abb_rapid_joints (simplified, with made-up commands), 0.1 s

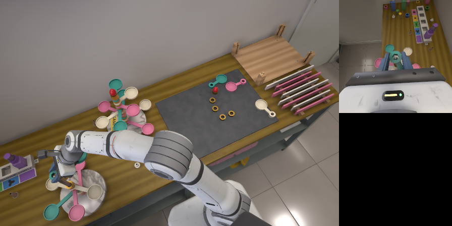R joints -45 26 99 60 37 89, 438 536 328, -1 71 -70, 100 2 1, 33. Torso joints 611. Base. Camera 33 199 1193, 46 -17 -87, -42 -91 -5
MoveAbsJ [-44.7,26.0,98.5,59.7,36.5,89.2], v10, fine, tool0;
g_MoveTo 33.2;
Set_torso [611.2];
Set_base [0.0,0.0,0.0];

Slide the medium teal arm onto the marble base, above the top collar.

MoveAbsJ [-45.2,26.2,98.9,59.6,35.1,90.0], v20, fine, tool0;
g_MoveTo 28.2;
